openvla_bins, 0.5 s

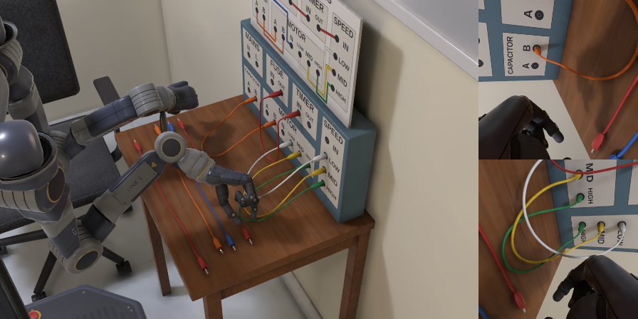R 14 131 1396, 33 94 3, 90 -32 30, 11, tips 16 28 124, 15 66 125, 7 43 74, -10 40 66, -21 39 59. L -165 -142 1693, -25 10 96, -92 29 -26, 11, tips 15 -28 124, 15 -65 125, 6 -43 74, -10 -40 66, -22 -39 59. Base. Camera 1120, -3 -73 -69

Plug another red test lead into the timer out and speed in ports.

129 149 149 113 142 130 30 128 128 128 128 128 128 128 128 128 128 128 128 128 128 128 129 152 146 145 120 132 29 128 128 128 128 128 128 128 128 128 128 128 128 128 128 128 128 128 128
